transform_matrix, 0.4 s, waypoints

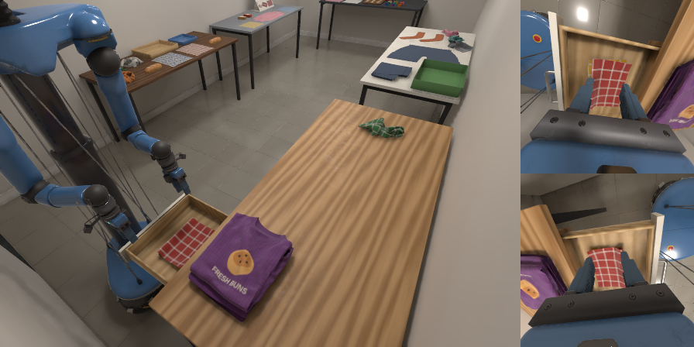R 395 -136 912, 26 0 -97, -97 0 -26, 48. L 396 160 912, 26 0 -97, 97 0 26, 48. Base. Camera 1181 -338 1798, -42 60 -68, 84 54 -4
right matrix: -0.004 -0.966 0.260 0.395 -1.000 0.005 0.003 -0.136 -0.004 -0.260 -0.966 0.912; gripper: 0.048
left matrix: 0.004 0.965 0.260 0.396 1.000 -0.004 -0.001 0.160 0.000 0.260 -0.965 0.912; gripper: 0.048
base: 0.000 0.000 0.000

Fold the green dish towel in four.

right matrix: -0.004 -0.966 0.260 0.395 -1.000 0.005 0.001 -0.135 -0.003 -0.260 -0.966 0.912
left matrix: 0.004 0.966 0.260 0.396 1.000 -0.004 -0.002 0.161 -0.001 0.260 -0.966 0.911
base: 0.000 0.035 0.000
